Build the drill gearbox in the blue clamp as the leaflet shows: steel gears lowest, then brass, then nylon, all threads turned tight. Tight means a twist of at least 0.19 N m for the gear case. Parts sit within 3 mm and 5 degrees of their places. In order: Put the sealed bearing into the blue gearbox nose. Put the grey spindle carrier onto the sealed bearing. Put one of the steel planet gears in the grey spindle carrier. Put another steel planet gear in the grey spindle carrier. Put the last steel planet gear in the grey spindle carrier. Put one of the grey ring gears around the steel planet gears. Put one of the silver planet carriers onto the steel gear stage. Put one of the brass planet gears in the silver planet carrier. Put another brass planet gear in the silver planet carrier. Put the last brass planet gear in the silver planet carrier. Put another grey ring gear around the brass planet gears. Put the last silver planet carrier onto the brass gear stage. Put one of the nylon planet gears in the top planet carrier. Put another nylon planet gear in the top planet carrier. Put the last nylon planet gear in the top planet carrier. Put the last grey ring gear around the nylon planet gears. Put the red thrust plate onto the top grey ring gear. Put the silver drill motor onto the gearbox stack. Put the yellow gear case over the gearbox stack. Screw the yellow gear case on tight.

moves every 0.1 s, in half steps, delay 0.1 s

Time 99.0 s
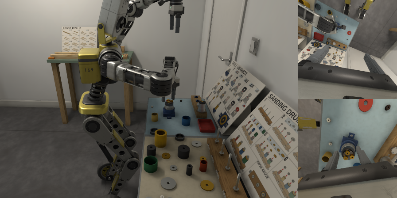C525 R522633529500600500589500546054e507581459 L530543561500600500486500599110e474517596

hold
R500498500
R500484500
R501472493
R505472460500498500500
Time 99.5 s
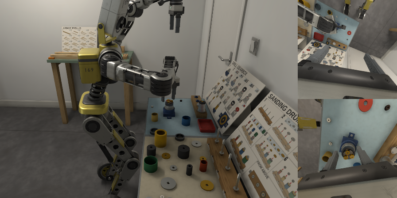C525 R522632529500600500589500546058e507580459 L530543561500600500486500599110e474517596

R512478424500496500500e448482442
R514488400500492500500
R517496392500490500500
R516500387500490500500
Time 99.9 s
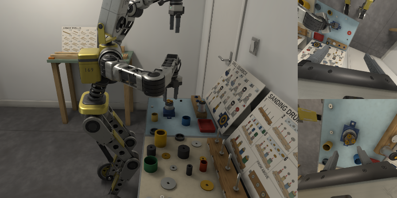C525 R524627515500600500588500548058e497577449 L530543561500600500486500599110e474517596

R516500387500490500500
R516500387500490500500
R517502389498490501500
R517510389498490501500
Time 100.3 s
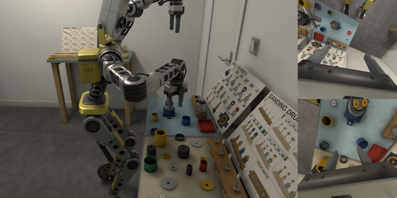C525 R528626491500600501584499555058e480577437 L530543561500600500486500599110e474517596

R516522394500490500500
R511542418
R509556447497496499500
R506550474
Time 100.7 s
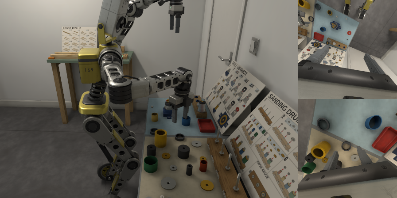C525 R531631469500600501580499560058e468577433 L530542561500600500486500599110e474517596

R501534490
R500520500
R500510500
R501504502
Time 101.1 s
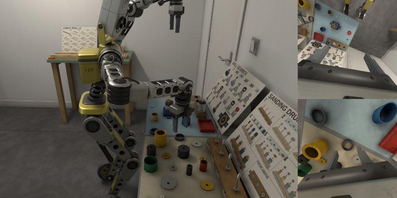C525 R532639466500600500579500561058e468578433 L530543561500600500486500599110e474517596

hold
hold
hold
R500520500
R500540500
